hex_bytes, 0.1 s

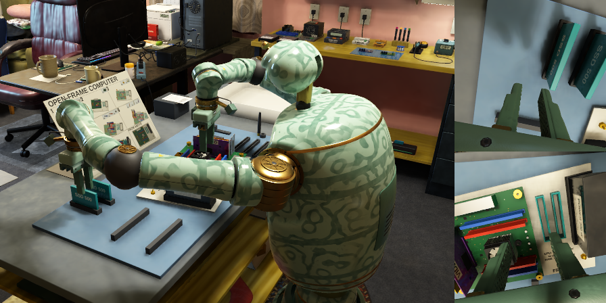R -53 610 1302, -1 100 0, -32 0 -95, 49. L -380 658 1113, 1 100 -1, 44 0 90, 22. Base. Camera 1595, 1 44 90, 100 -2 0

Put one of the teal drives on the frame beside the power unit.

8256A57CC8008008008DF89B87B8348007FF815CBB800800800
